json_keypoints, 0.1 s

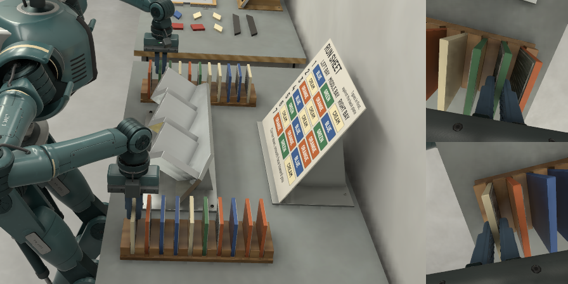R 292 -368 94, 0 0 -100, 100 0 0, 9. L 323 374 96, -1 0 -100, -100 -1 1, 9. Base. Camera 376 -1442 982, 6 84 -54, 100 -3 7
{"right": {"points": [291.6, -368.0, 214.3, 277.4, -368.2, 94.3, 306.8, -368.0, 94.4]}, "left": {"points": [323.3, 373.6, 215.9, 307.9, 373.6, 96.0, 337.1, 373.8, 95.8]}, "base": [0.0, 0.0, 0.000]}

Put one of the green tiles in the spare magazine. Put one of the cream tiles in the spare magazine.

{"right": {"points": [290.9, -368.1, 231.1, 281.9, -368.2, 111.0, 302.0, -368.1, 111.2]}, "left": {"points": [323.0, 373.6, 231.7, 313.0, 373.6, 111.7, 333.0, 373.8, 111.7]}, "base": [-0.2, -0.2, 0.000]}
